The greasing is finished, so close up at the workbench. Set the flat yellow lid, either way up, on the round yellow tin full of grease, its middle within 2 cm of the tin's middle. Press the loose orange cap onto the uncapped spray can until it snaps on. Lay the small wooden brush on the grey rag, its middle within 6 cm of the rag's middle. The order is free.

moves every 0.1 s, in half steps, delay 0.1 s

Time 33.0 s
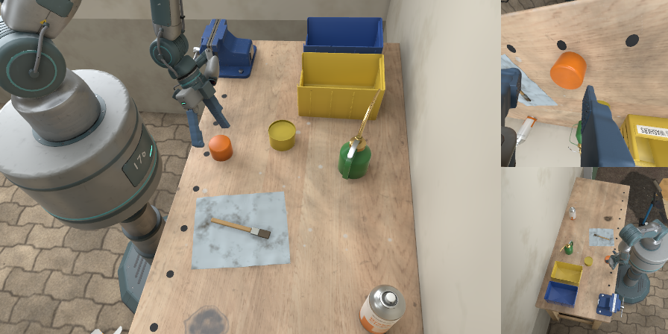C554 R458690417540586469554505584090e442540443

hold
hold
hold
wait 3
R498498496
hold
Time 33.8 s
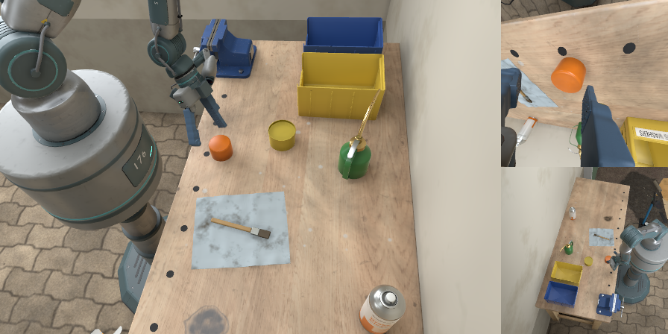C554 R457690418539586469554506584090e440540445

hold
R497498498
hold
R498500496
R502508494499500494500
R508518491499498490500
R511526491501496488500
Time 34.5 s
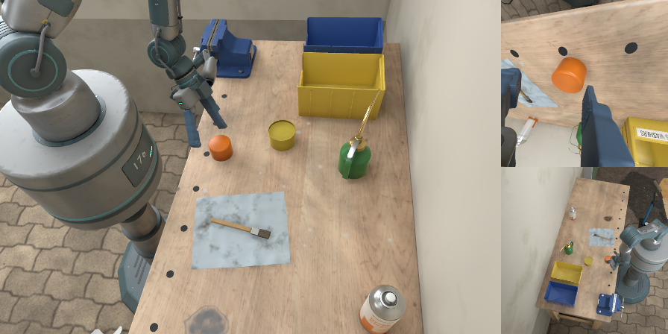C554 R457692416541585468554505584090e442544447

R514532490502496487500
R512532489501496488500
R509528489
R507524490
R504520491
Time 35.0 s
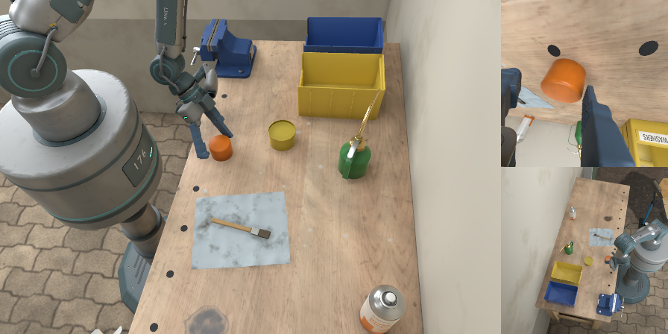C554 R461699415549582470552500586090e448555450

R501512496
hold
hold
hold
R498496496500500500460
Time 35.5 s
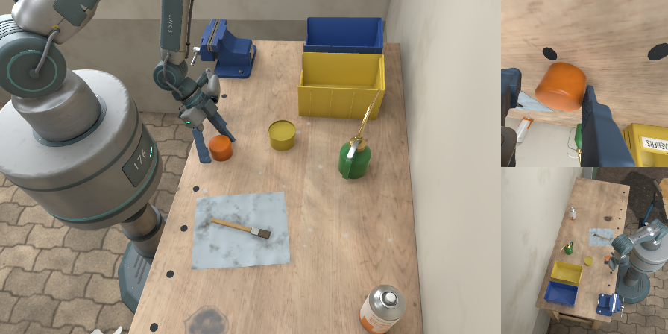C554 R461703414549582470552500586090e450559449

R497496493
R496498495
hold
hold
hold
